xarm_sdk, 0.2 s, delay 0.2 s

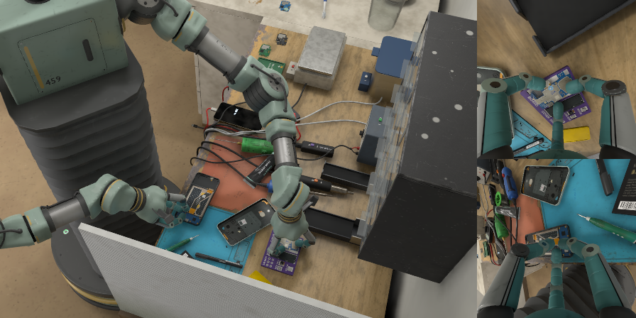R 359 130 61, 10 66 -74, -11 -73 -67, 8, tips 0 -12 146, 10 6 147, -10 6 147. L 556 351 7, 7 6 -100, 73 68 9, 38, tips 0 24 130, 26 -11 132, -26 -12 132. Base. Camera 1015 -79 1259, -50 29 -82, 48 87 1
right.set_servo_cartesian([358.6, 129.7, 61.0, -137.7, 0.0, -8.7])
right.set_gripper_position(48)
right.move_thumb(0.0, -11.9, 146.2)
right.move_index(10.3, 5.9, 146.6)
right.move_middle(-10.4, 6.3, 146.8)
left.set_servo_cartesian([556.0, 351.2, 7.4, 174.8, 0.2, 133.1])
left.set_gripper_position(227)
left.move_thumb(0.0, 23.9, 129.9)
left.move_index(26.1, -11.4, 131.5)
left.move_middle(-26.2, -11.7, 131.6)
base.move(0.0, 0.0, 0.0)

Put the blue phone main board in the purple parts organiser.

right.set_servo_cartesian([358.4, 129.6, 61.1, -137.7, 0.0, -8.7])
right.set_gripper_position(49)
right.move_thumb(0.0, -11.7, 146.1)
right.move_index(10.0, 5.7, 146.4)
right.move_middle(-10.0, 6.2, 146.0)
left.set_servo_cartesian([556.1, 351.1, 7.5, 174.7, 0.2, 133.1])
left.set_gripper_position(264)
left.move_thumb(0.0, 31.2, 132.9)
left.move_index(26.6, -15.0, 132.5)
left.move_middle(-26.8, -15.3, 132.7)
base.move(0.1, -0.1, 0.0)
